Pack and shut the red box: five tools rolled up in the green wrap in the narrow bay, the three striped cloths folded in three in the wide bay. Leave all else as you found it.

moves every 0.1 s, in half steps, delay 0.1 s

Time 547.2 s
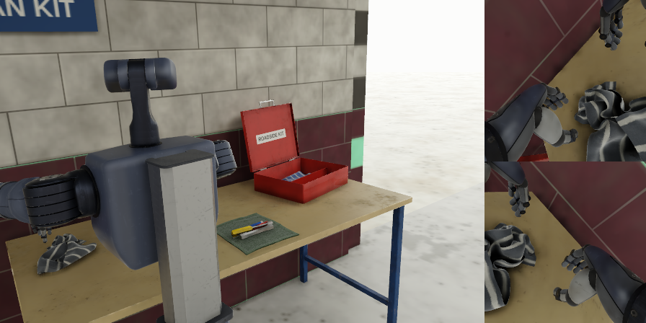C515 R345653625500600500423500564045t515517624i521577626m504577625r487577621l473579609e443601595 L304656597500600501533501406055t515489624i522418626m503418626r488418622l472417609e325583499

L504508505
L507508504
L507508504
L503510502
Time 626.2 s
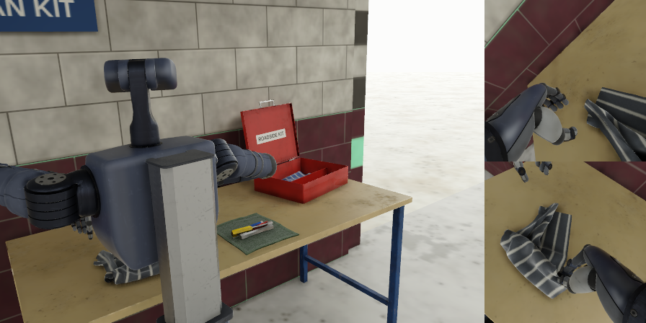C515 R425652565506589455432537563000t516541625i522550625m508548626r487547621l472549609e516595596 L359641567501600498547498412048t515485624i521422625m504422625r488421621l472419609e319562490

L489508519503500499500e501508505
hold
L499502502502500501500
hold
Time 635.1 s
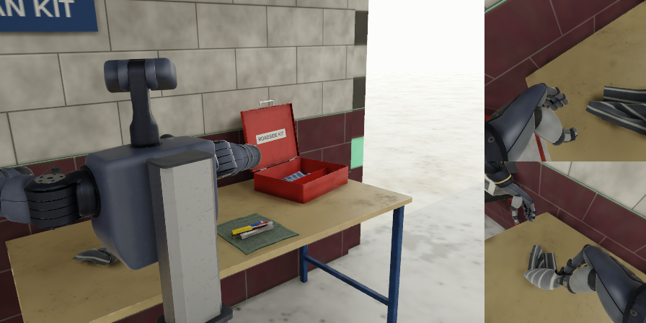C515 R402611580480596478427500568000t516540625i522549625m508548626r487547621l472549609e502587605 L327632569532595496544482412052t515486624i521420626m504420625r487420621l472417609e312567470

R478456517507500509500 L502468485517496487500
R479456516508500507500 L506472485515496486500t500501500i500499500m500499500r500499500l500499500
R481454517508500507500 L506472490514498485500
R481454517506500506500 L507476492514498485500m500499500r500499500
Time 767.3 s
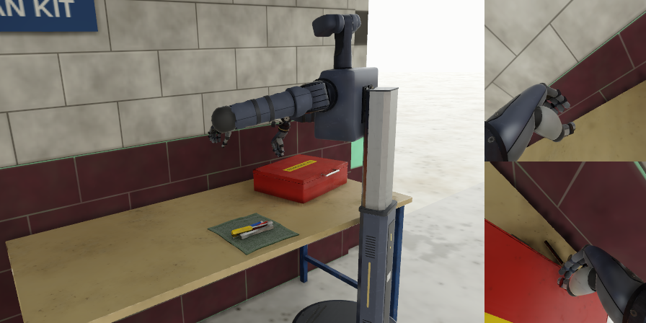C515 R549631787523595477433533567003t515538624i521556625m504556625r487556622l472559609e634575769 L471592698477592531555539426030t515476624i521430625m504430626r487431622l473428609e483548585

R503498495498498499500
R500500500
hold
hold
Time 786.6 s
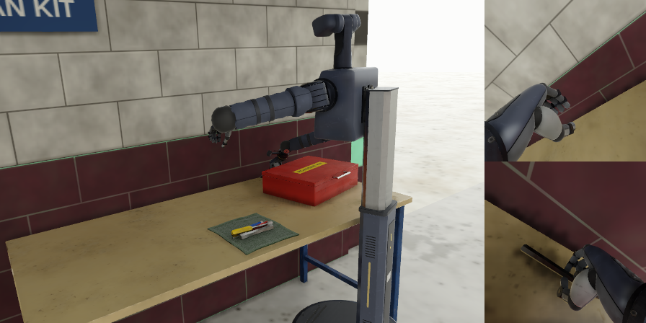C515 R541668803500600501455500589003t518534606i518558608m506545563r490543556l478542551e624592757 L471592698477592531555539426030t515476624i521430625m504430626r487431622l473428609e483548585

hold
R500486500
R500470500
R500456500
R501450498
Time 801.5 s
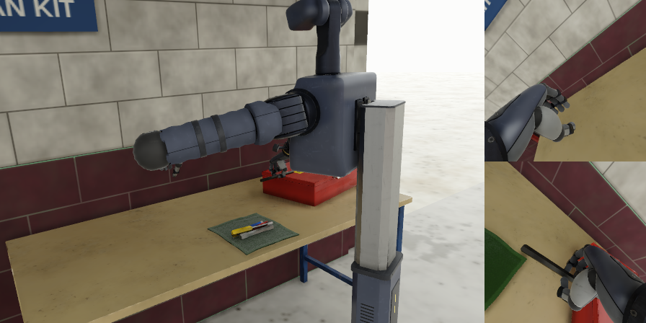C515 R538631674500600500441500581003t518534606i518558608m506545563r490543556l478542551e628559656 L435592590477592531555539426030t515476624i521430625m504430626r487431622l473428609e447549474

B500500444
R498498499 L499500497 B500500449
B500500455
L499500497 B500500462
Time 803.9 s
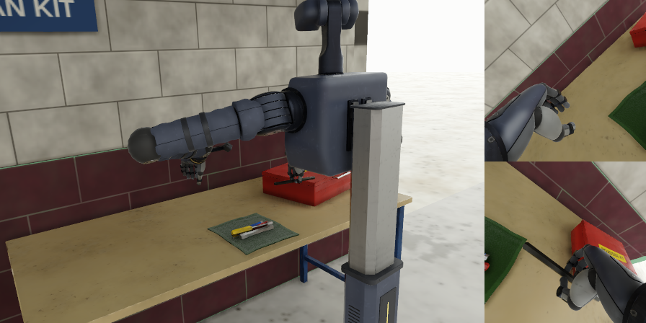C515 R551633656500600500457500590003t519534606i518558608m506545563r490543556l478542551e645582635 L453607603490596526536528411030t515476624i521430625m504430626r487431622l473428609e437550496

R455500462500496500500 L495526465493498496500
R455502462500496500500 L495526465495498497500
R455504462500494500500 L497526466494500499500
R458506461 L499528467494500499500
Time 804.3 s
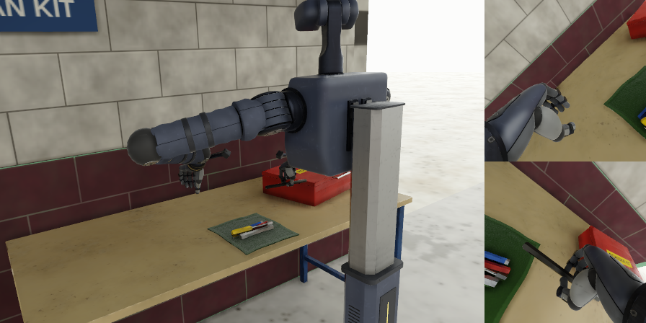C515 R541633648500600500454500589003t519534606i518558608m506545563r490543556l478542551e635590634 L452613595491597521537523410030t515476624i521430625m504430626r487431622l473428609e438550490

R457510463500496500500 L502530469495500497500
R459514464502496501500 L506534474495498497500
R459518464499494502500 L507534476494498499500e502502501
R460522465499494502500 L510538480494498499500
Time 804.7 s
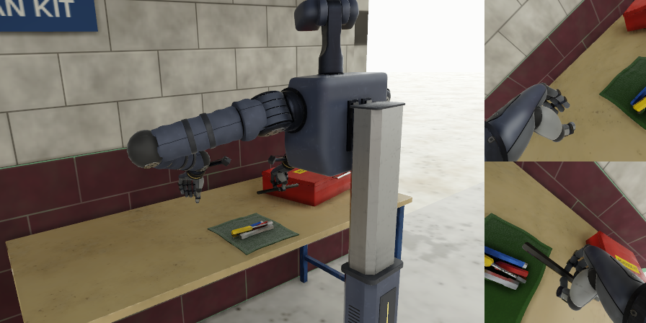C515 R532636640500600500451500587003t519534606i518558608m506545563r490543556l478542551e625596631 L453620589493598517538518409030t515476624i521430625m504430626r487431622l473428609e439550486

R460522465500494500500e461518488 L512538484495498497500
R461524463500496500500e459518487 L515540483493498496500
R460524465500496500500e461518484 L513538482493498496500
R460524462500494500500e463518480 L513538482495498497500
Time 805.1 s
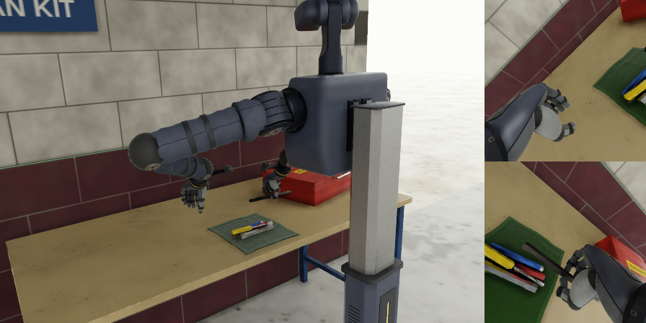C515 R523642632500600500448500585003t519534606i518558608m506545563r490543556l478542551e616601628 L455629585495599512540513409030t515476624i521430625m504430626r487431622l473428609e440552487

R461522463e463516480 L513538482494498499500
R463524464500496500500t500506497i502493496 L515540483494498499500
R464526467500494500500 L514540485495498497500
R466530471 L512540484493498496500
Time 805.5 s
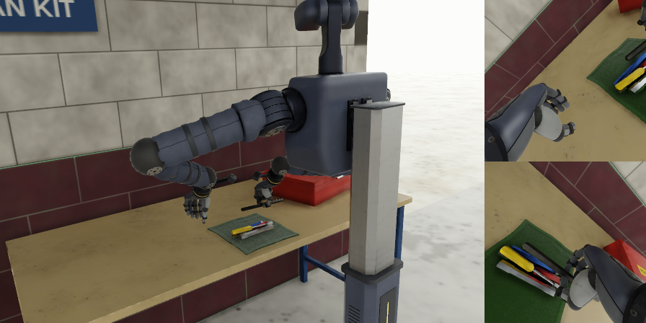C515 R515647625501600500445500583003t519534606i519558608m506545563r490543556l478542551e608604624 L458638581496600508541509409030t515476624i521430625m504430626r487431622l473428609e440555488

R473536475499496502500 L513538482
R481538482 L514534485494500499500
R488538488 L513530487494498499500
R494530494 L508522491497498498500
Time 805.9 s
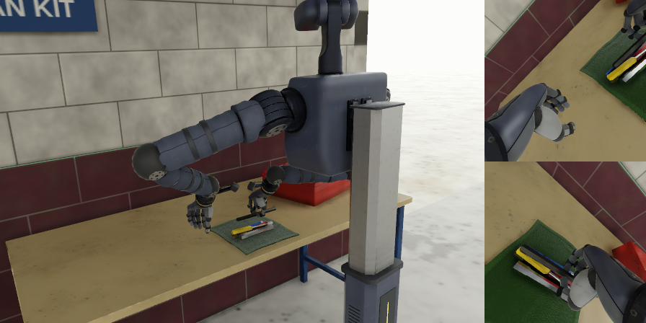C515 R509655620500600500443500582003t518534606i520558607m506545563r490543556l478542551e603607619 L461646577498600503542504409030t515476624i521430625m504430626r487431622l473428609e441559489

R495520497 L506514494
R498510496 L502506497
L501502498
R502498501
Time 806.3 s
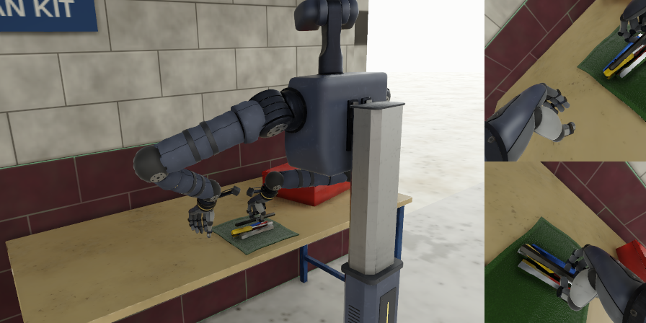C515 R508660619500600500443500582003t518533606i520558607m506545563r490543556l478542551e602608617 L462648576499600502543503410030t515476624i521430625m504430626r487431622l473428609e441561489

hold
hold
hold
R500500500
R500506500
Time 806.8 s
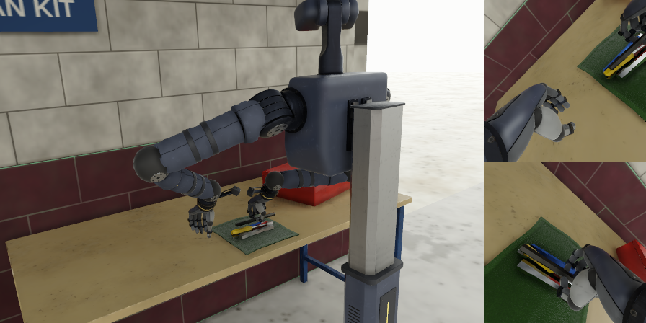C515 R508659619500600500443500582003t518533606i520558607m506545563r490543556l478542551e602608617 L462648576499600502543503410030t515476624i521430625m504430626r487431622l473428609e441561489

R500510500e496498502
R500510500e498498503
R502508501
R501510498
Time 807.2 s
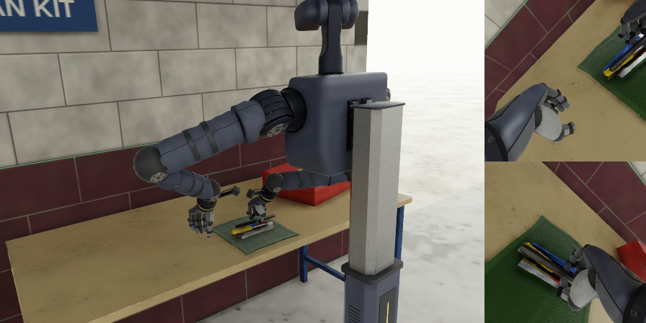C515 R508661619500600500443500582003t518533606i520558607m506545563r490543556l478542551e602608617 L462648576499600502543503410030t515476624i521430625m504430626r487431622l473428609e441561489

R501510498
R500510500
R502510501
R502510501
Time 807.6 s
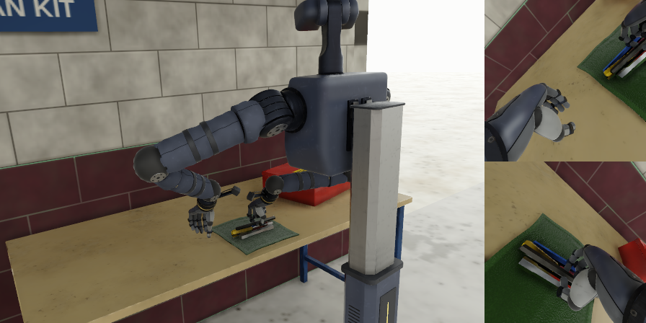C515 R508664619500600500443500582003t518533606i520558607m506545563r490543556l478542551e602608617 L462648576499600502543503410030t515476624i521430625m504430626r487431622l473428609e441561489

R500508500
R500506500
R500504500
hold
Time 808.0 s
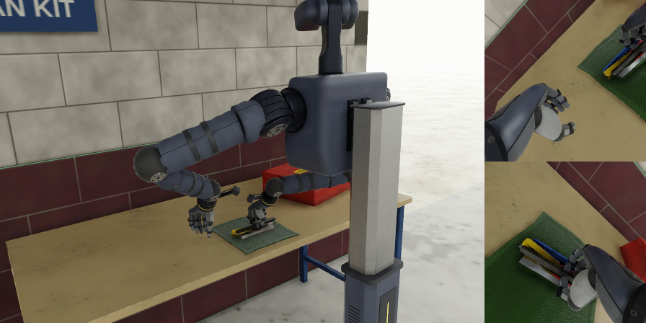C515 R508666619500600500443500582003t518533606i520558607m506545563r490543556l478542551e602609616 L462648576499600502543503410030t515476624i521430625m504430626r487431622l473428609e441561489

hold
hold
hold
R501498498
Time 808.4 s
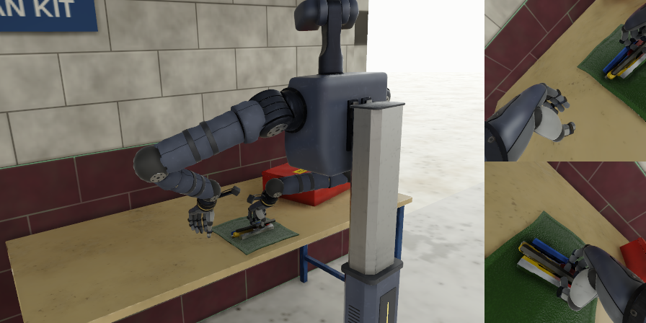C515 R508666620500600500443500582003t518533606i520558607m506545563r490543556l478542551e602609616 L462648576499600502543503410030t515476624i521430625m504430626r487431622l473428609e441561489

hold
hold
hold
hold
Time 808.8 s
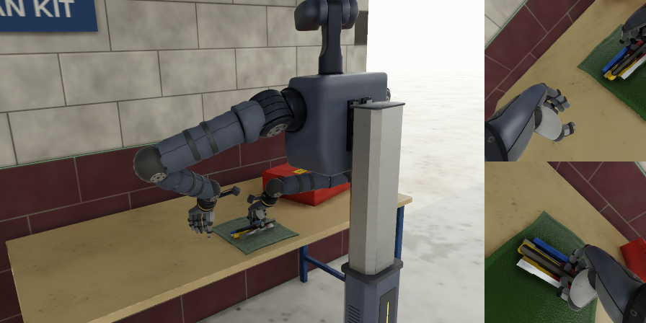C515 R508666619500600500443500582003t518533606i520558607m506545563r490543556l478542551e602609616 L462648576499600502543503410030t515476624i521430625m504430626r487431622l473428609e441561489

hold
hold
R501500498500498500500
R502500497500496500500
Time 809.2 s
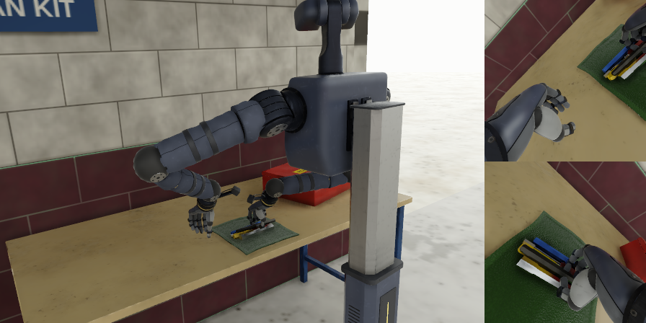C515 R508666619500600500443500582003t518533606i520558607m506545563r490543556l478542551e602609616 L462648576499600502543503410030t515476624i521430625m504430626r487431622l473428609e441561489

R504500498
hold
hold
hold
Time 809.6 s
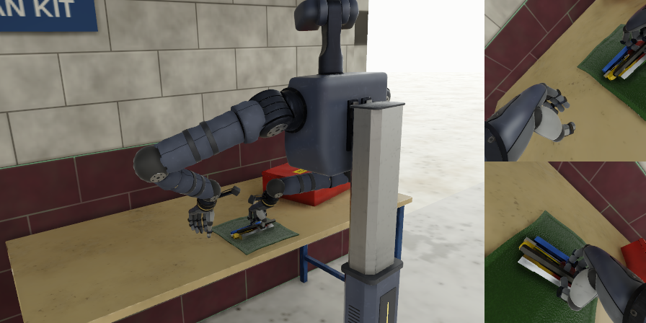C515 R509667619500600500441500581003t518533606i520558607m506545563r490543556l478542551e602609616 L462648576499600502543503410030t515476624i521430625m504430626r487431622l473428609e441561489

R500500500t501504498i500496498
Rt501500500i500499500
Rt500498500i500501500
Rt499497501i500503499
Rt499496500i500503499
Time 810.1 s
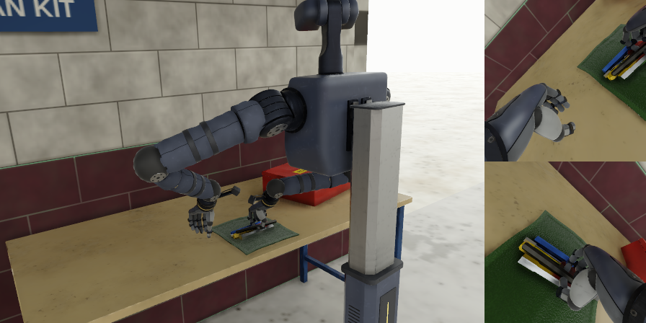C515 R509667619500600500441500581005t519532607i519559608m506545563r490543556l478542551e602609616 L462648576499600502543503410030t515476624i521430625m504430626r487431622l473428609e441561489

R500500500t499498499i499504500m500499504r500498502l500498502
Rt500500499m500498507r500497504l500498505
Rm500498507r500498506l500499504
Ri499501500m500500506
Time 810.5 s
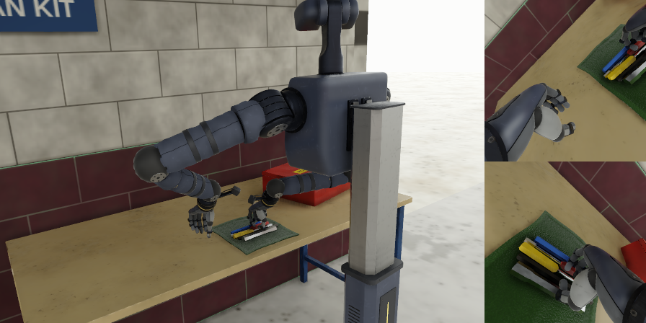C515 R509667619500600500442500581009t518529606i519563607m506543566r490541558l478540553e602609616 L462648576499600502543503410030t515476624i521430625m504430626r487431622l473428609e441561489

Rm500501505r500500502l500500503
Rr500500502l500501503
Rr500500502l500500502
Rr500500502l501500502
